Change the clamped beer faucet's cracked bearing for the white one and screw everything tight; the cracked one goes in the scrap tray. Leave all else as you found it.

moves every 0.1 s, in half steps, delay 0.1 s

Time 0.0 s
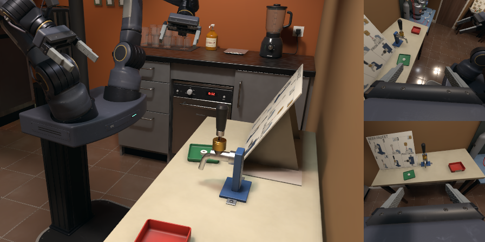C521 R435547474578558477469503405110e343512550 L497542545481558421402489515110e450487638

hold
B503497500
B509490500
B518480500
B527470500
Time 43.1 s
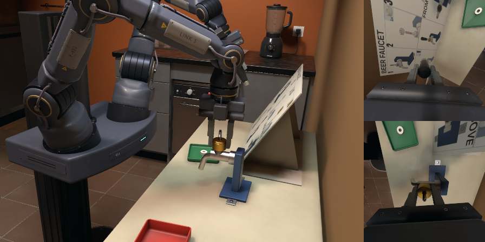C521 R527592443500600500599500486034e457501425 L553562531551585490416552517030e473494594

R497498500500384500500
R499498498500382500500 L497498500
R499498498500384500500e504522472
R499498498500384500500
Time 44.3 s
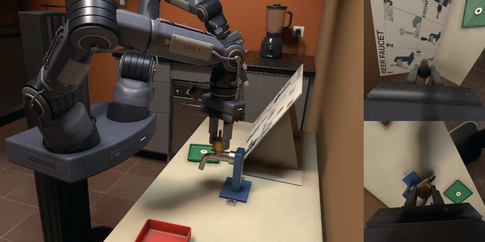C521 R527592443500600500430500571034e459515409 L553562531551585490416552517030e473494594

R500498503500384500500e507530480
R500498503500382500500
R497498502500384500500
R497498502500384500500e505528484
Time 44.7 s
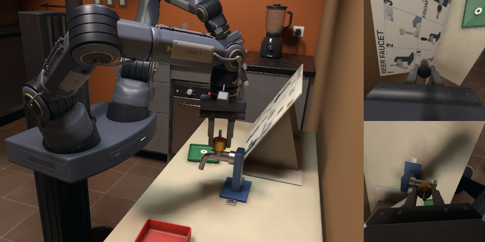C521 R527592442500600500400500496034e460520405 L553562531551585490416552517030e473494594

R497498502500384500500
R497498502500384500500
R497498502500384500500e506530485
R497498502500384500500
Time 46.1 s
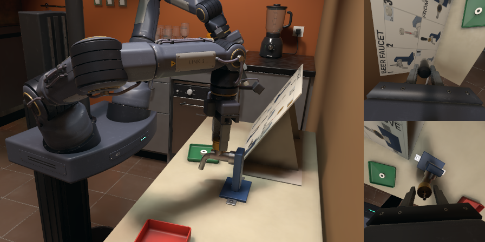C521 R527591443500600500523500403046e462532399 L553562531551585490416552517030e473494594

R497498500500592500500
R498498501499612498500e494476509
R498498501500614500500
R497500500500614500500
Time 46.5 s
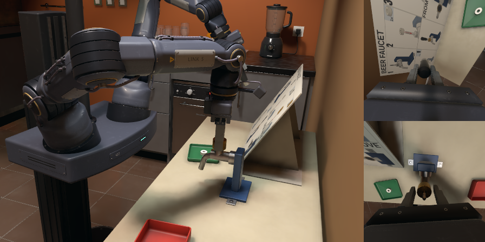C521 R527591443500600500472500404046e461528401 L553562531551585490416552517030e473494594

R497498500500616500500e495476514
R497498500500616500500
R499498498500614500500
R497498500500616500500e498474517
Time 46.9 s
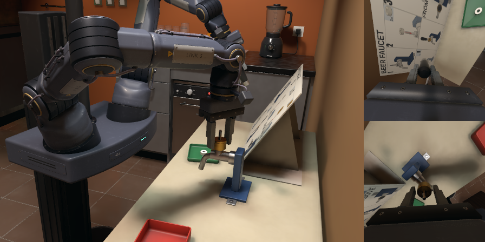C521 R527592443500600500411500454046e460523403 L553562531551585490416552517030e473494594

R498498501500614500500
R497498500498616501500
R498498501500614500500e497478520
R497498500500614500500
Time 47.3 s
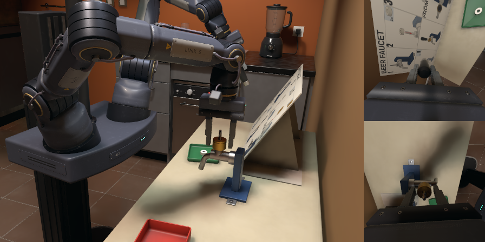C521 R527591443500600500406500535046e459517407 L553562531551585490416552517030e473494594

R497500500500614500500
R497498500500616500500
R498498501500616500500e499480518
R497498500500616500500
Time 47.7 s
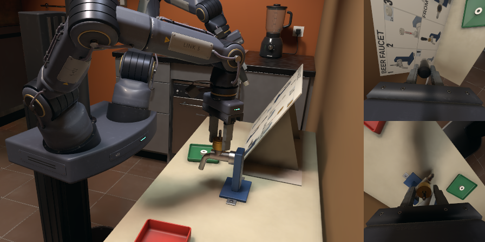C521 R527592443500600500460500592046e458512412 L553562531551585490416552517030e473494594

R497500500500618500500
R498498501500618500500
R498498501500616500500e499482523
R499498498500614500500
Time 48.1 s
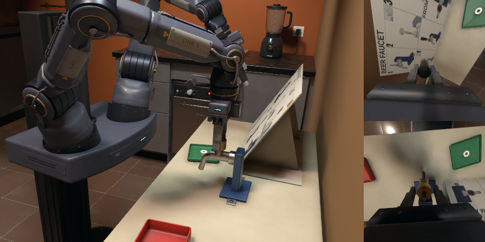C521 R527592443500600500542500591046e458507417 L553562531551585490416552517030e473494594

R497500500500606500500
R497498500500570500500
hold
hold
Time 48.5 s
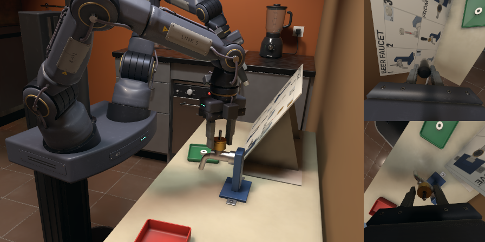C521 R527591443500600500590500543046e458504421 L553562531551585490416552517030e473494594

R498498501500500500480
hold
hold
hold
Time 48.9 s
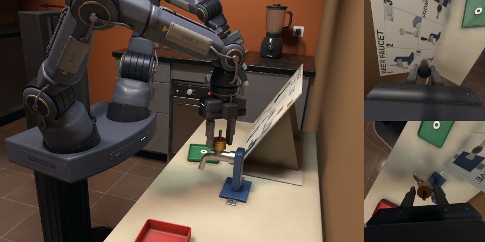C521 R527591443499600500591500541046e458504421 L553562531551585490416552517030e473494594

hold
hold
R499498498499492498500
R499498498500454497500
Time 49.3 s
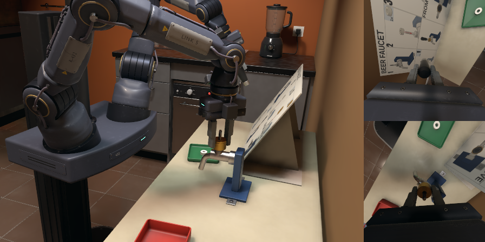C521 R527591443499600500591501541035e458504421 L553562531551585490416552517030e473494594

R497498500502412499500e501518474
R497498500502390499500
R497498500502384499500
R497498500502386499500
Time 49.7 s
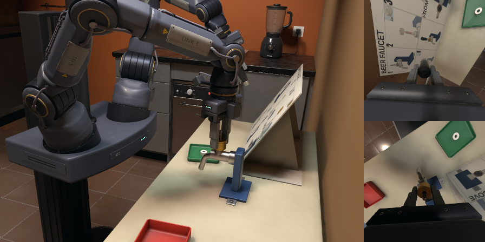C521 R527591443500600500559500581035e458506417 L553562531551585490416552517030e473494594

R498498501500384500500e504526472
R498498501500386500500
R498498501502384499500
R498498501502384499500
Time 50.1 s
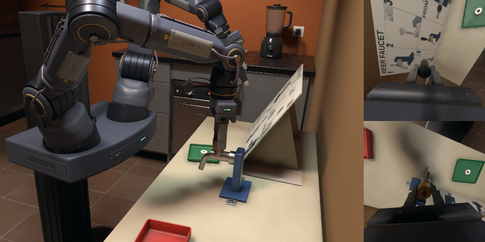C521 R527591443500600500482500598035e458511412 L553562531551585490416552517030e473494594

R498498501500384500500e506528478
R498498501500384500500
R498498501501386502500
R498498501500386500500e507530480
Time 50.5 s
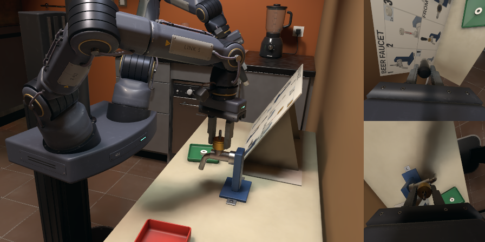C521 R527591443500600500415500553035e459516408 L553562531551585490416552517030e473494594

R497498502500382500500
R497498502501384502500
R497498502501386502500
R497498502500386500500e508530484
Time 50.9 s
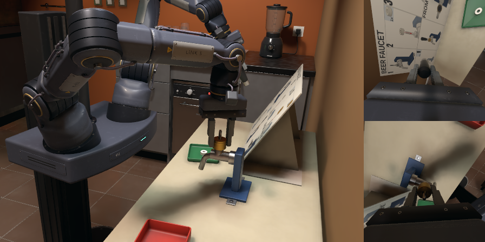C521 R527591443500600500403500474035e460521404 L553562531551585490416552517030e473494594

R497498502500382500500
R497498502500384500500
R497498502500384500500e508530487
R496498501501384502500
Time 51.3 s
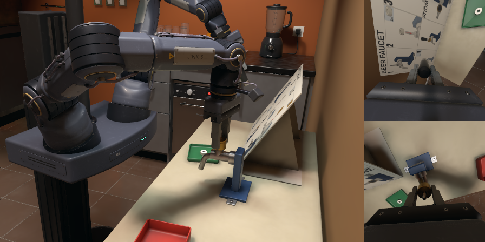C521 R527591443500600500452500412035e461526401 L553562531551585490416552517030e473494594

R496498501500390500511
R496500501500428500500
hold
hold
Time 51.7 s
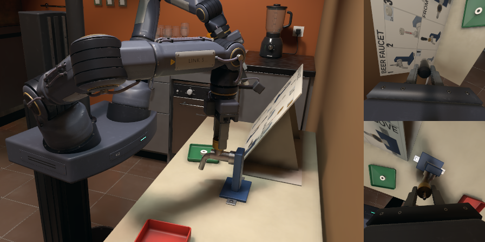C521 R527591443500600500521500402039e462531399 L553562531551585490416552517030e473494594

R497498500500500500500
hold
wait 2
R498500501500546500500e500496503
R498500501500592500500
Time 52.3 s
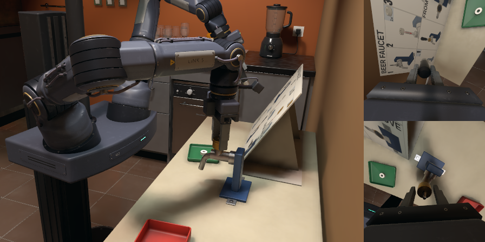C521 R527591443500600500523500403046e462531399 L553562531551585490416552517030e473494594

R498498501500614500500
R497496500500614500500e496476511
R499498498500616500500
R497500500500614500500
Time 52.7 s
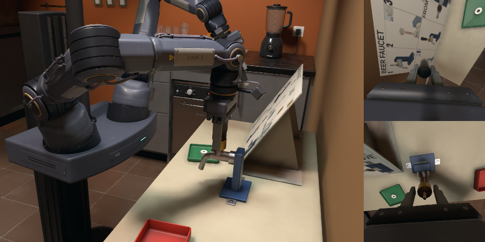C521 R527591443500600500453500412046e461527401 L553562531551585490416552517030e473494594

R498498501500614500500e495476514
R497498500500616500500
R499498498500614500500
R497498500500616500500e496474518
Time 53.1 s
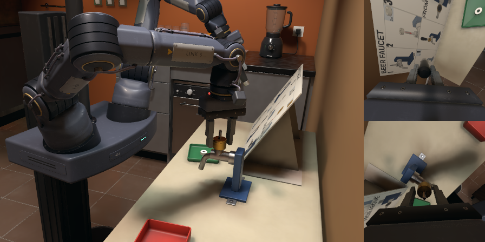C521 R527591443500600500404500473046e460522404 L553562531551585490416552517030e473494594

R497498500500614500500
R498500501500614500500
R498498501500614500500e499478518
R498498501500614500500
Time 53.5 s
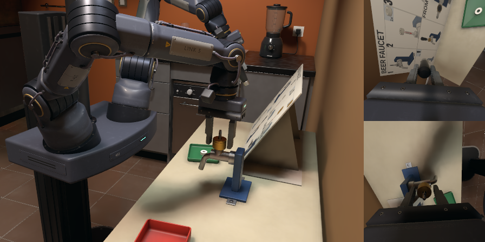C521 R527591443500600500415500553046e459516408 L553562531551585490416552517030e473494594

R497498500500616500500
R497498500500616500500
R497498500500614500500e497482520
R497498500500614500500
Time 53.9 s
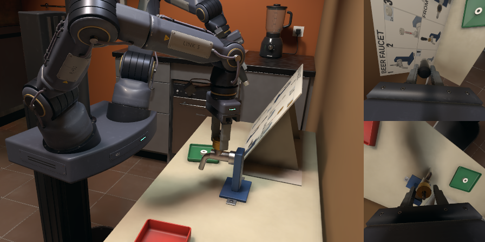C521 R527591443500600500481500598046e458510413 L553562531551585490416552517030e473494594

R497500500500614500500
R498498501500616500500
R497498500500614500500e500484520
R497498500500606500500
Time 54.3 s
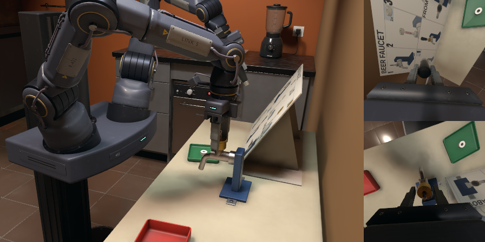C521 R527591443500600500559500581046e458506418 L553562531551585490416552517030e473494594

R497498500500568500500
R498498501500528500500
hold
R497500500502500499479
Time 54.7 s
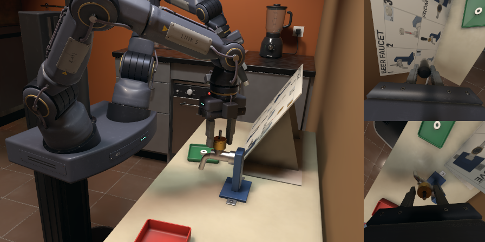C521 R527591443500600500591500541046e457504421 L553562531551585490416552517030e473494594

hold
hold
hold
hold
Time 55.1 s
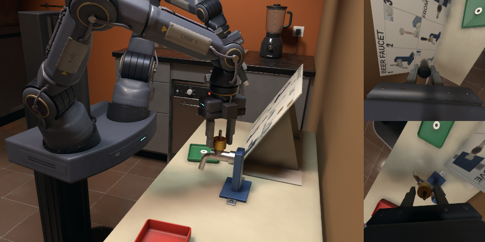C521 R527591443500600501591500541046e457504420 L553562531551585490416552517030e473494594

hold
R497498500500492500500
R497498500500454500500
R497498500500412500500
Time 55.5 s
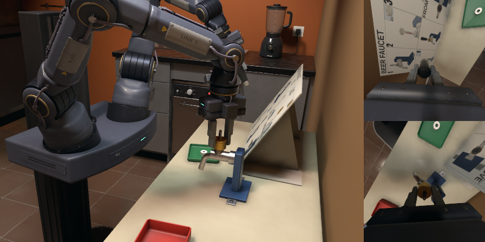C521 R527591443500600501590500543035e457504420 L553562531551585490416552517030e473494594

R497498500500390500500
R497498500500386500500e504524472
R497498500500384500500
R498498501500386500500
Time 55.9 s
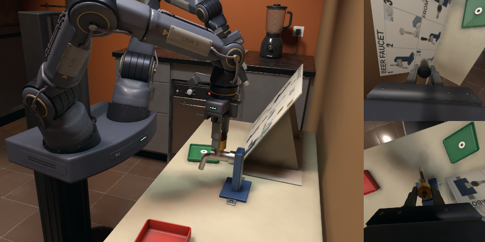C521 R527591443500600500541500591035e457508416 L553562531551585490416552517030e473494594

R498498501500386500500
R498498501500386500500e504526475
R498498501502386499500
R498498501502386499500
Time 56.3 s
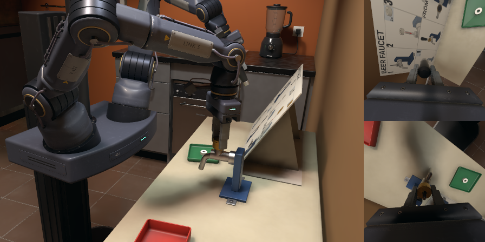C521 R527591443500600500461500592035e458512411 L553562531551585490416552517030e473494594

R498498501502382499500
R498498501500384500500e506530478
R498498501502386499500
R498498501502384499500
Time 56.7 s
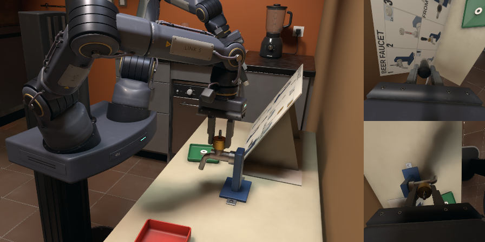C521 R527591443500600500406500535035e459517407 L553562531551585490416552517030e473494594

R497498502500384500500
R497498502500384500500e507530482
R497498502500386500500
R497498502500384500500
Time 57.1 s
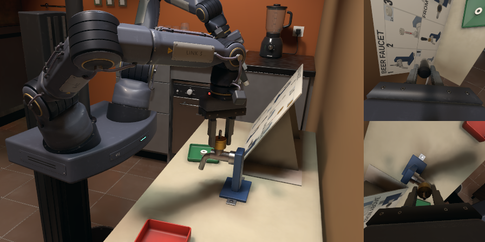C521 R527591443500600500411500455035e460522404 L553562531551585490416552517030e473494594

R497498502500384500500e506530485
R497498502501386502500
R496498501501386502500
R496498501500392500511e504526489
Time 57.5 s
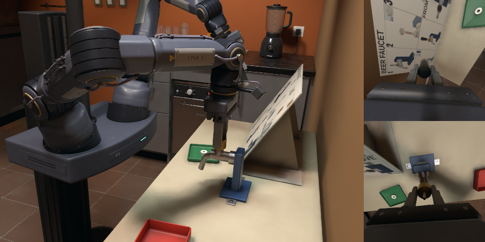C521 R527591443500600500471500404035e461528401 L553562531551585490416552517030e473494594

R496498501500430500500
R496498501500470500500
hold
hold
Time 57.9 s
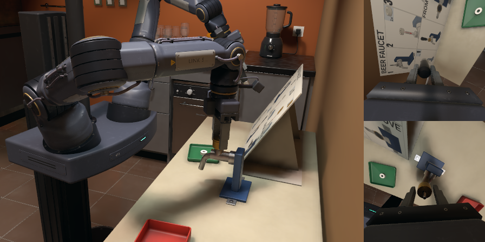C521 R527591443500600500523500403046e462532399 L553562531551585490416552517030e473494595

hold
R497500500500546500500
R497500500500592500500
R498498501500614500500e494478509
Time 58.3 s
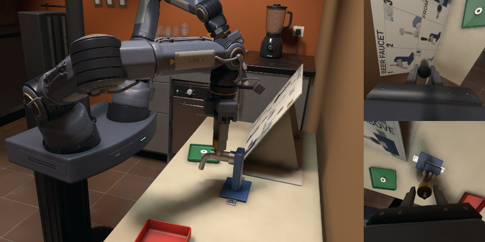C521 R527591443500600500503500400046e462531400 L553562531551585490416552517030e473494594

R498498501502614499500
R499498498500614500500
R497498500500616500500e495474514
R498498501500616500500
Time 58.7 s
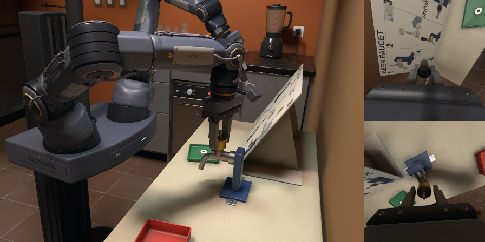C521 R527591443500600500429500430046e460525402 L553562531551585490416552517030e473494594

R497500500500616500500
R499498498500616500500e496476515
R498498501500614500500
R497498500500614500500
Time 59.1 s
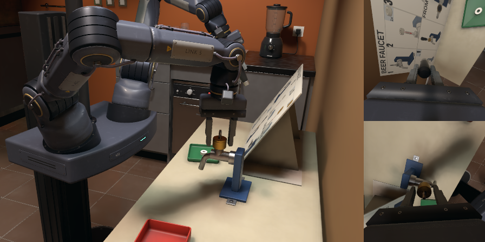C521 R527591443500600500400500505046e459520405 L553562531551585490416552517030e473494594

R498498501500614500500e496476518
R497498500500616500500
R497498500500614500500
R497498500500614500500e497478520
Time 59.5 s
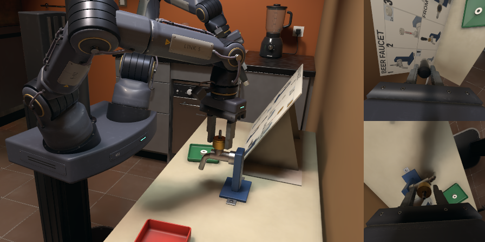C521 R527591443500600500435500576046e458515409 L553562531551585490416552517030e473494594

R498498501500616500500
R497498500500614500500
R497498500500614500500e498480521
R497498500500616500500
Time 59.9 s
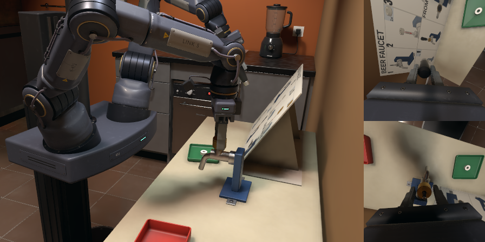C521 R527591443500600500512500599046e458510414 L553562531551585490416552517030e473494594

R500498500500614500500
R498498501500616500500
R497500500500608500500e498486521
R497498500500570500500
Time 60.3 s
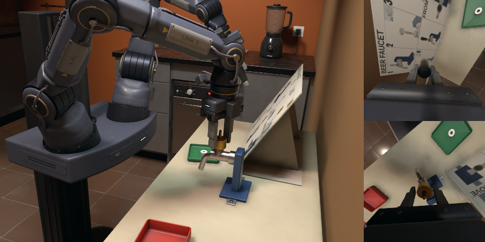C521 R527591443500600500580500559046e458505419 L553562531551585490416552517030e473494594

R497498500500528500500
hold
R497500500500500500480
hold
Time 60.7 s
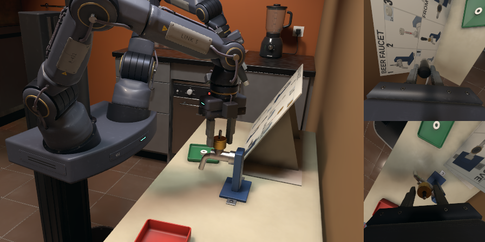C521 R527591443500600500591500541046e457504421 L553562531551585490416552517030e473494594

hold
hold
hold
hold
R497498500500492500500
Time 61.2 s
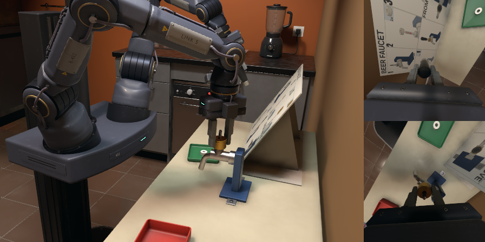C521 R527591443500600500591500541035e457504421 L553562531551585490416552517030e473494594

R497498500502454499500
R497498500502412499500
R497498500500390500500e503520473
R497498500500384500500
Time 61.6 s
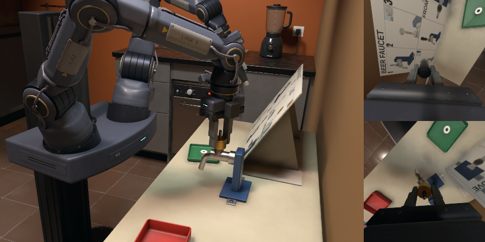C521 R527591443500600500575500567035e457505419 L553562531551585490416552517030e473494594

R497498500502384499500
R498498501502386499500
R498498501500384500500e505526474
R498498501500384500500
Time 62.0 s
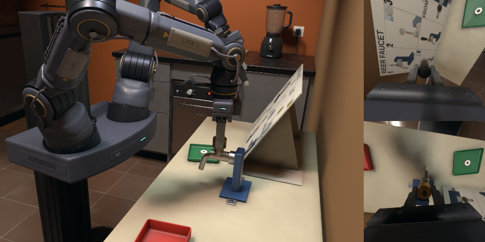C521 R527591443500600500502500600035e458510414 L553562531551585490416552517030e473494594

R498498501502386499500
R498498501502384499500
R498498501500382500500e505530476
R498498501500384500500
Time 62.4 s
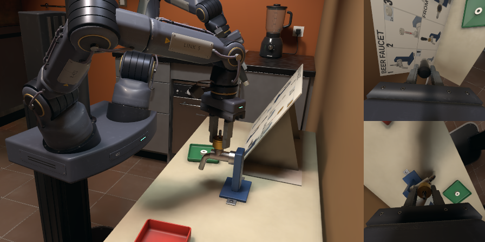C521 R527591443500600500428500569035e458514409 L553562531551585490416552517030e473494594

R498498501500386500500
R498498501500386500500
R498498501501384502500e507532480
R498498501501386502500
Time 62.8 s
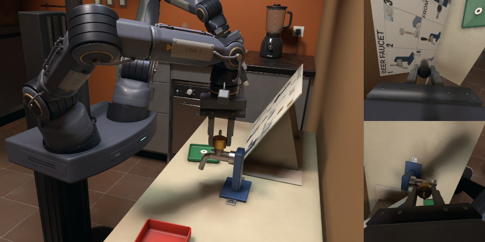C521 R527591443500600500400500494035e459520405 L553562531551585490416552517030e473494594

R497498502500386500500
R497496502500386500500e505528486
R496496501500384500500
R496494501500384500500
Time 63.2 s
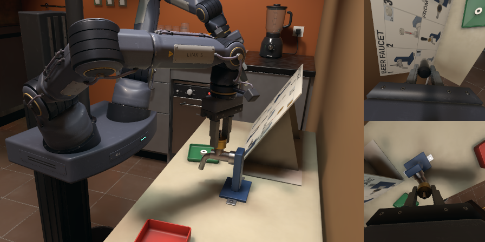C521 R527590443500600500436500423035e460525402 L553562531551585490416552517030e473494594

R496494501501384502500e507526490
R496492501501392502500
R497492500500432500500
R497494500500470500500
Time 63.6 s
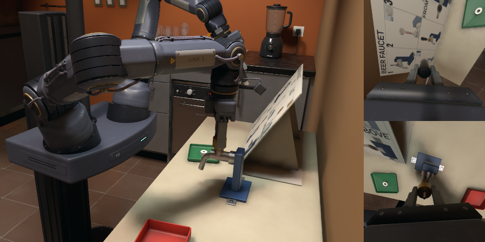C521 R527590443500600500510500401035e462531400 L553562531551585490416552517030e473494595

hold
R498500501
hold
hold
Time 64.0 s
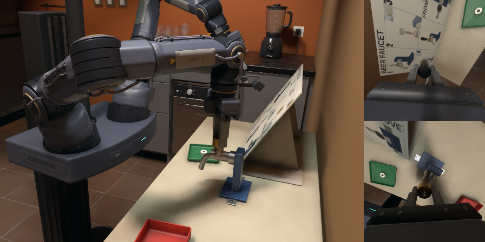C521 R527590443500600500523500403035e462531400 L553562531551585490416552517030e473494594

R498476501
R497454500
R497436500e496480508
R495434496
